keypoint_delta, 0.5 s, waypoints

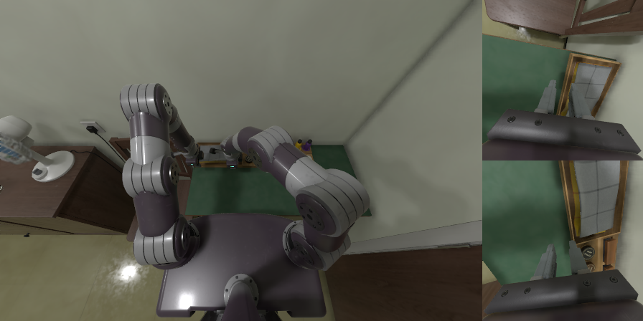R -39 725 432, 0 98 21, 1 -21 98, 27. L -223 728 446, 0 98 21, 0 -21 98, 27. Base. Head 0 58. Camera 848, 0 85 53, 100 0 0

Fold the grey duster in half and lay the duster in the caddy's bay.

R523469475497499433498512489 L498471477502511488501498433 B500500500
